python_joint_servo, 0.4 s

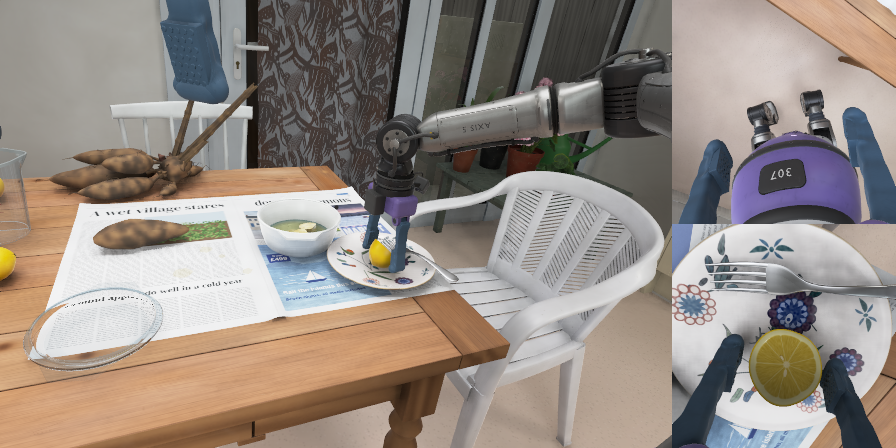R joints 32 88 -52 91 -93 70 -49, 377 -591 35, 0 0 -100, -79 61 0, 71. L joints 113 1 -78 86 113 -103 90, 372 -62 377, 0 0 -100, 0 -100 0, 100. Torso joints 177. Camera 212 70 414, 33 -83 -44, -91 -41 9
right.servo_j([0.561, 1.530, -0.914, 1.593, -1.615, 1.220, -0.859])
right.gripper.move(0.071)
left.servo_j([1.969, 0.024, -1.360, 1.505, 1.965, -1.799, 1.570])
left.gripper.move(0.100)
torso.move(0.177)

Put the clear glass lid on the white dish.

right.servo_j([0.578, 1.553, -0.898, 1.615, -1.600, 1.252, -0.856])
right.gripper.move(0.072)
left.servo_j([1.970, 0.026, -1.360, 1.508, 1.966, -1.799, 1.571])
